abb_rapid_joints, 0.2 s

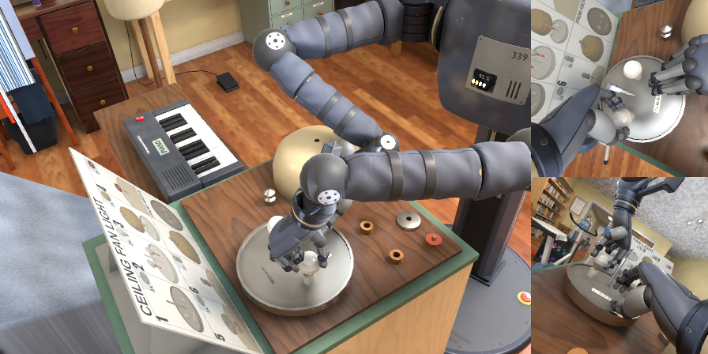R joints 89 34 -125 126 -7 -97 125, 543 -131 61, 68 -2 -73, 72 -15 67, 19, tips 15 30 124, 23 64 125, 6 64 125, -10 40 66, -21 39 60. L joints 88 -8 -81 37 87 -77 -19, 632 -80 94, -15 29 -95, -43 84 33, 35, tips 13 -22 124, 24 -72 125, 6 -71 125, -9 -40 58, -21 -40 52. Torso joints 657. Camera 1018 266 778, -49 -55 -67, -68 73 -9
T_ROB_R: MoveAbsJ [89.3,34.2,-124.9,125.9,-7.2,-97.2,124.7], vmax, fine, tool0;
T_ROB_R: g_MoveTo 18.8;
T_ROB_R: Set_thumb [15.4,30.2,123.5];
T_ROB_R: Set_index [23.4,63.9,125.3];
T_ROB_R: Set_middle [6.1,64.0,125.2];
T_ROB_R: Set_ring [-9.7,40.4,66.2];
T_ROB_R: Set_little [-21.5,39.2,59.6];
T_ROB_L: MoveAbsJ [88.3,-8.0,-80.6,36.7,86.9,-77.4,-19.0], vmax, fine, tool0;
T_ROB_L: g_MoveTo 35.2;
T_ROB_L: Set_thumb [13.3,-21.5,124.1];
T_ROB_L: Set_index [23.6,-72.0,125.4];
T_ROB_L: Set_middle [5.9,-71.4,124.9];
T_ROB_L: Set_ring [-9.4,-40.2,57.6];
T_ROB_L: Set_little [-21.4,-40.4,52.3];
Set_torso [657.1];

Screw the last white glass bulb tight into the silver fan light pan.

T_ROB_R: MoveAbsJ [88.6,33.9,-125.5,124.8,-7.4,-96.5,124.9], vmax, fine, tool0;
T_ROB_R: g_MoveTo 41.3;
T_ROB_R: Set_thumb [12.3,7.9,125.4];
T_ROB_R: Set_index [23.6,64.2,126.1];
T_ROB_R: Set_middle [6.1,64.3,126.0];
T_ROB_R: Set_ring [-9.8,40.6,66.5];
T_ROB_R: Set_little [-21.2,39.1,60.1];
T_ROB_L: MoveAbsJ [89.8,-5.9,-86.0,42.2,84.7,-75.3,8.5], vmax, fine, tool0;
T_ROB_L: g_MoveTo 39.4;
T_ROB_L: Set_thumb [14.3,-19.5,124.1];
T_ROB_L: Set_index [23.6,-76.0,125.4];
T_ROB_L: Set_middle [5.9,-74.4,124.9];
T_ROB_L: Set_ring [-9.4,-39.7,58.4];
T_ROB_L: Set_little [-21.3,-40.4,53.3];
